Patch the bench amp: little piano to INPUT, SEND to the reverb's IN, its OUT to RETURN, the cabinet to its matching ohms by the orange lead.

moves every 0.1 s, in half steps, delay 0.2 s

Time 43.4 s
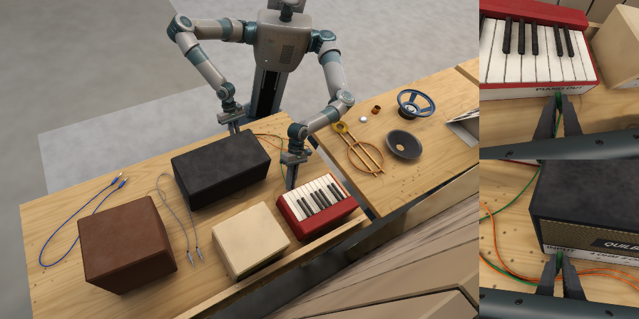C557 R513781458526584453413500451013e442686544 L574780397500579439416466457012e637736496

hold
R511496488 L512496485
R506496494497500499500 L508496493496500499500
R504498499500500500515 L504496499498500501510
R503498501 L503496501
L499498504500500500500
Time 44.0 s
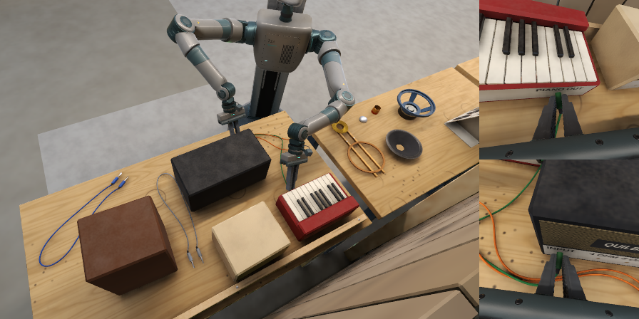C557 R513781457526584453413500451027e443686544 L574780397500579438416466457022e637736496

hold
R498492507 L499490509
R496478512 L501480516
R493462522 L503464527
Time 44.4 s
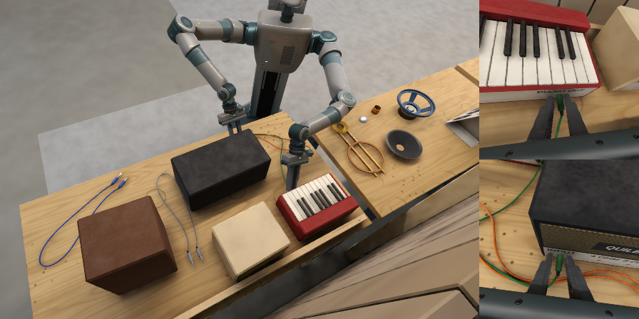C557 R513781458526584453413500451028e442686544 L574780397500579439416466457022e637736495

R487438530e479480537 L503440539
R485422537e477476544 L502424544
R485416530e479476543 L501418540
R489424525e486478534 L500426532
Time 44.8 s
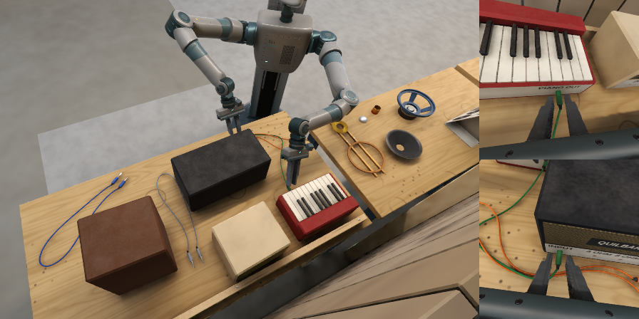C557 R511772462526584453413500451028e438682551 L574772402500579438416466457022e641732496

R494450515e495486516 L500450519
R500474506e499496504
R503492501501500502500 L503494503
L503498501
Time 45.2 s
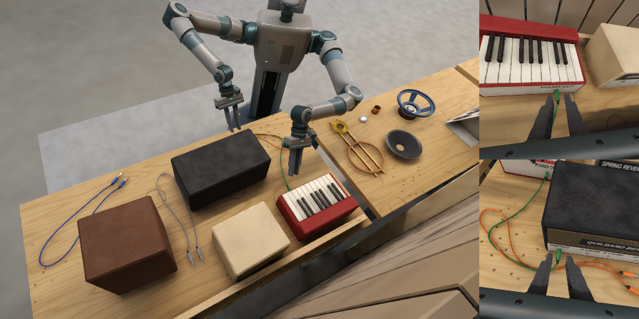C557 R509762465526584453413500451028e436679556 L574762406500579438416466457022e642727496

hold
hold
R501498504
L501490502
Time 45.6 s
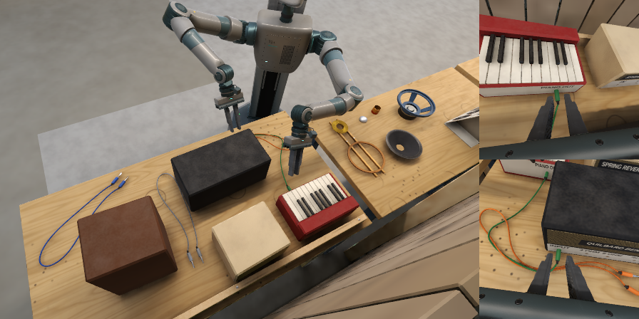C557 R509762465526584453413499451028e437678556 L574762406500579438416466457022e642727496

L501474502
L501456504
L503440503
L503438503
L503444501
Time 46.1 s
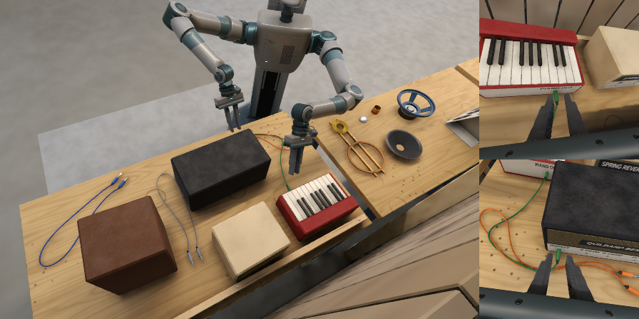C557 R509762465526585453413499451028e437678556 L574757406500579438416466457022e642723496

L501460502
hold
hold
hold
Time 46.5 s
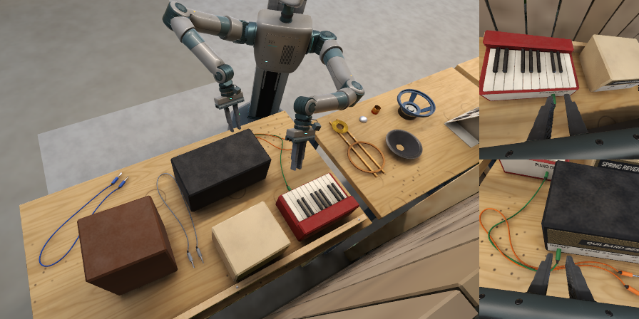C557 R509762465526584453413499451028e437678556 L574749406500579438416466457022e640719496

hold
R501498502
R499498504 B500499502
R496498506500502500500 B500498504
R494498506 B500497506
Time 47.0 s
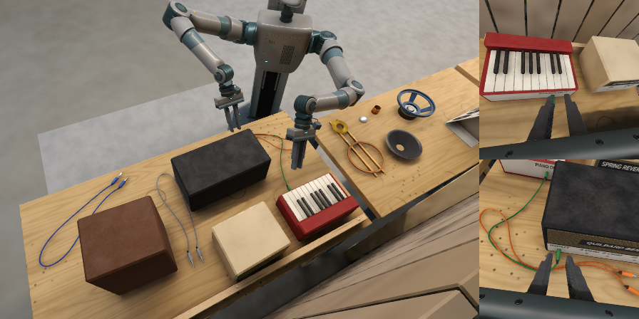C557 R509762465526584453413499451028e436678556 L574748406500579438416466457022e640719496

R490498508500504500500 B500497507
R489498510500504500500 B500496509
R487498513500504500500 B500495510
R484496514500504500500 B500494511
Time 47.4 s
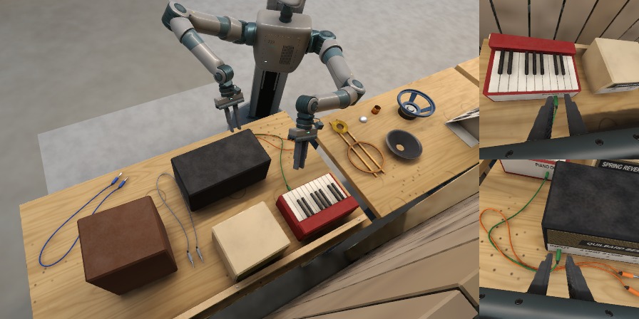C557 R509762464526585453413500451028e436678555 L577748406501579438417466455022e642719498

R482498515500506500500 B500494513
R479498513500508500500 B500493515
R478498516500508500500 B499493516
R476498517500508500500 B499492516
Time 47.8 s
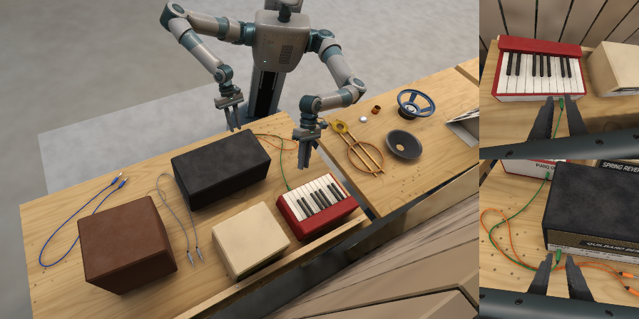C557 R510762464526584453413500450028e434678552 L584748407504579439419466452022e644719501

R473498520500508500500 B500492518
R473496520501510502500 B500491519
R471500521501510502500 B500490520
R469498521501510502500 B500490521
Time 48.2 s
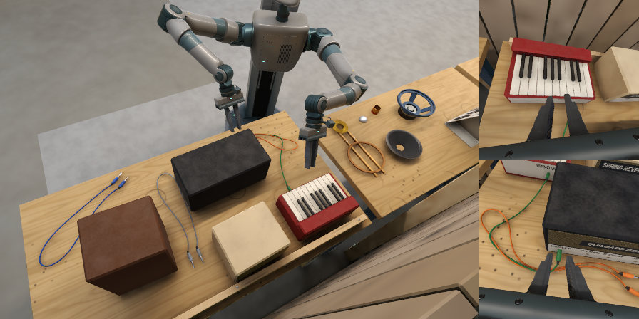C557 R510762464527584453413500450028e431678550 L591748408507579439421466448022e647719505

R468496524500510500500 B500490522
R466498524500510500500e476512521 B500490523
R466498524500512500500 B500489524
R464498525500512500500 B500488524
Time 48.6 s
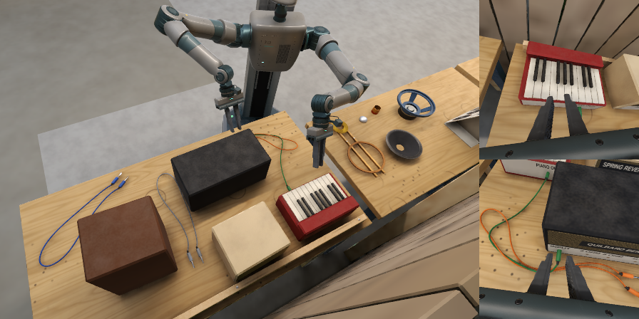C557 R510762464526585454413500450028e428679546 L601748410511579439425466443022e650719511

R464498525500512500500 B499488524
R462498526500512500500 B500488525
R462498526500512500500 B500489525
R464498525501512502500 B500488525
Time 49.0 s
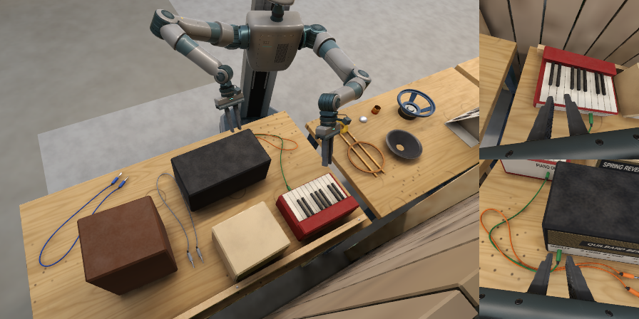C557 R510762464527584453413500450028e424680541 L612748414516579440430466437022e653719517

R464500525501512502500 B500488525
R462496526500512500500 B500488526
R460498526500512500500 B500489525
R462496526500512500500 B499488525
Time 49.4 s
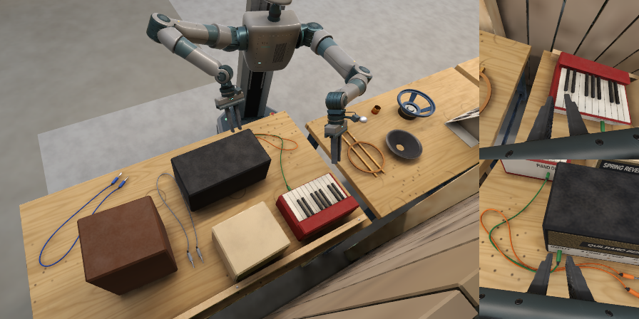C557 R510762464526585454413500450028e420682535 L622748417519579442434466433022e656719524

R465498527501512502500 B500488525
R464498525501512502500 B500489524
R466500524500512500500 B500489523
R468498524500512500500 B499489523
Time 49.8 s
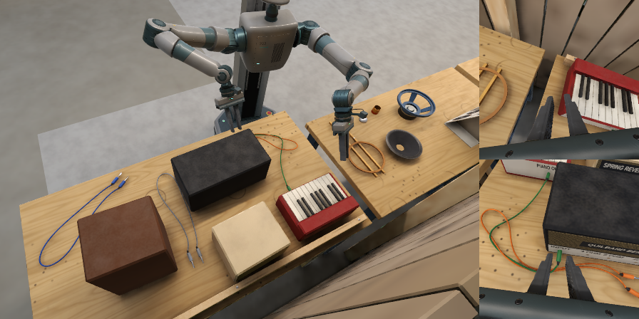C557 R510762464526585454413500450028e417685529 L632748422524579443439466428022e659719531

R466498524500510500500 B500490523
R465496522500510500500 B500490521
R469498521501510502500 B500490520
R471498521500510500500 B500491520
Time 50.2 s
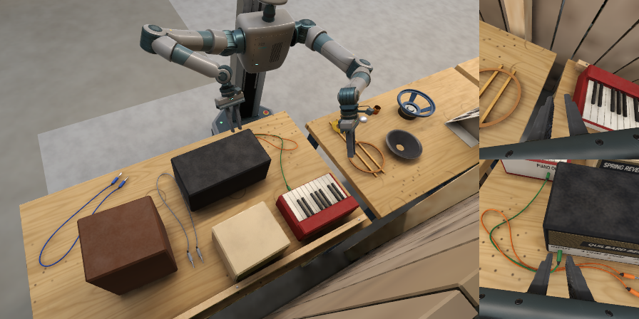C557 R510762464527584454413500450028e414688524 L641748427527579445444466424022e660719537

R473498520498510501500 B500492519
R475498519498508501500 B500492517
R477498519501508502500 B500492515
R476498517501506502500e487522506 B500493514
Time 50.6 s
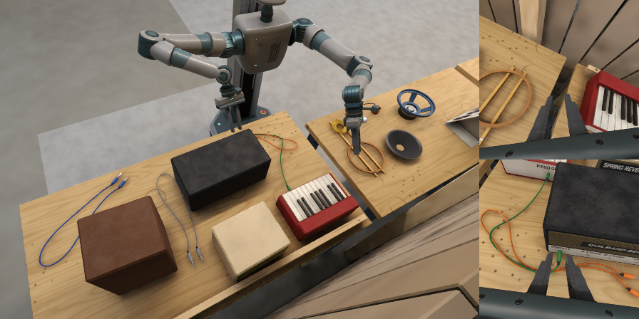C557 R510762464526584453413499450028e412692519 L649748432531579447449466421022e662719543

R480498515500506500500e487520506 B499494513
R483498512500506500500e487518506 B499495512
R486496513500506500500 B500495511
R487498511 B500496509
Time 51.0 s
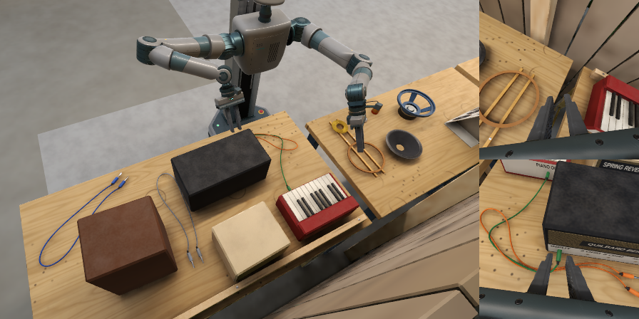C557 R510762464526584453413500450028e410695515 L653748435532579448451466419022e662719547

R488498508500504500500 B500497507
R490498508 B500497506
B500498504
R498498505 B500499503
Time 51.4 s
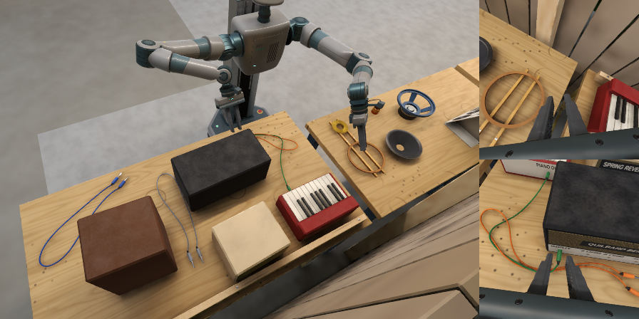C557 R510762465526584453413500450028e409698513 L656748437534579448453466418022e662719549

R499498504
hold
L501498504
hold
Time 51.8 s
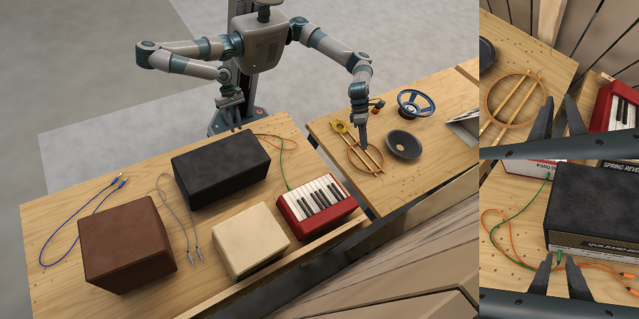C557 R510762465526584453413500450028e409698512 L657748438534579449454466418022e662719549

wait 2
R496500493500510500500
R488504483500520500500
R478508474498530501500
R471510470497538499503
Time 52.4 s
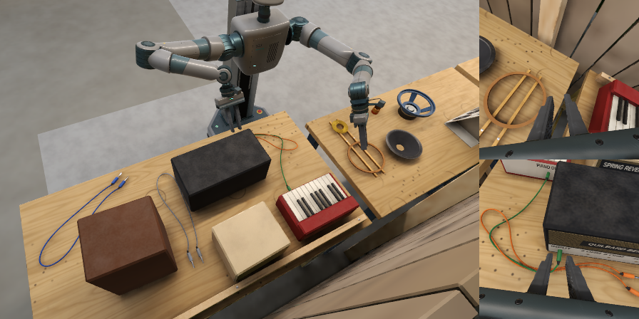C557 R510762464525584453412500453028e410697512 L657748438534579449454466418022e662719549

R463510473497542499500
R459510478497544499500
R454510484498544501500
R454510488498544501500
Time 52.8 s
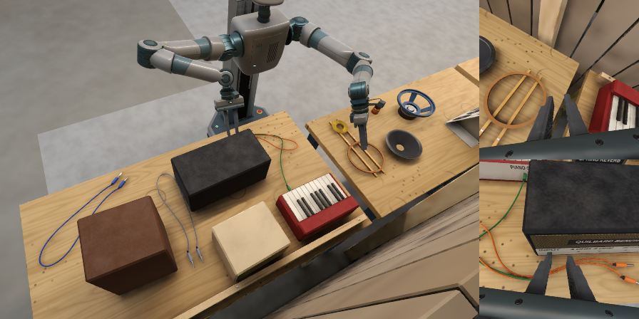C557 R504764458514584448404500474031e412695510 L657748438534579449454466418022e663719549

R452510491498544501500
R452510491498544501500
R451512493498544501500
R451512493498546501500
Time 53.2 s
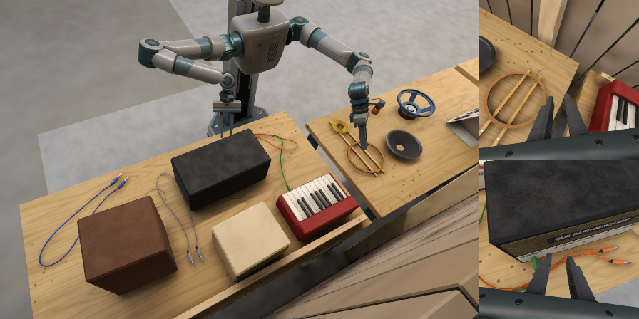C557 R496767456500583445400500500031e415693509 L657748438534579449454466418022e662719549

R451512493498546501500
R452510491498544501503
R453510493498544501500
R451510493498544501500
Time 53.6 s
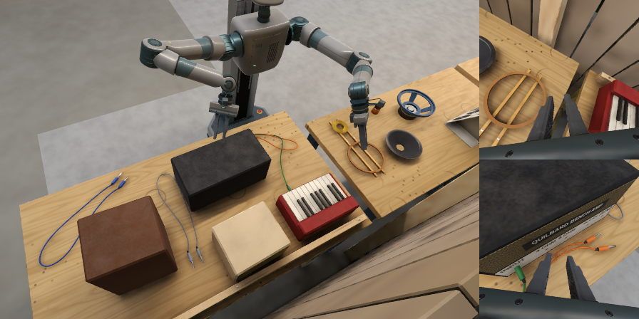C557 R487769454485583446404500528032e417691506 L657748438534579449454466418022e662719549

R451510493499544503500
R451510493501544502500
R451510493500544500500e518502483
R451510493498544501500e514506485
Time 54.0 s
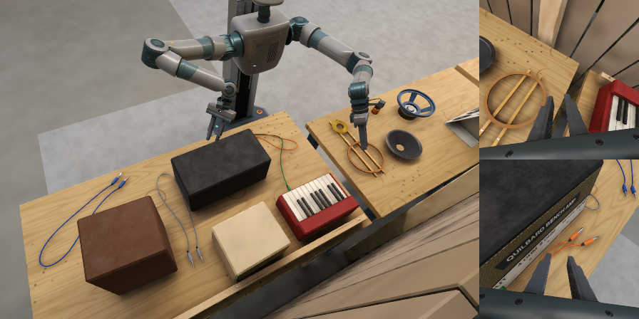C557 R479772452471583452415500552034e420690504 L657748438534579449454466418022e662719549

R451510493498544501500
R451512493499544503500
R455510492499542503500
R458508493499540503503
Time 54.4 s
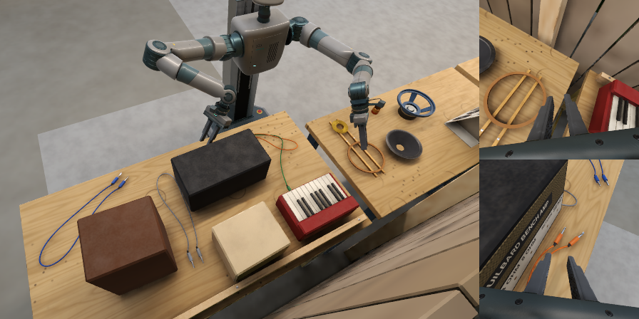C557 R470774450459582461432500573034e422691502 L657748438534579449454466418022e663719549

R465506497498532501500
R474504498498524501500
R485502501
R494500502500506500500
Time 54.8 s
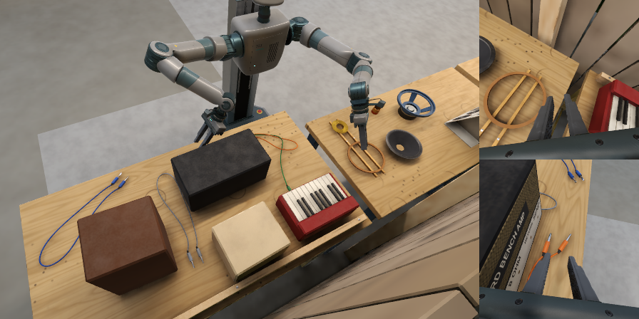C557 R463776449451582471450500587037e423691501 L657748438534579449454466418022e663719549

hold
hold
hold
hold
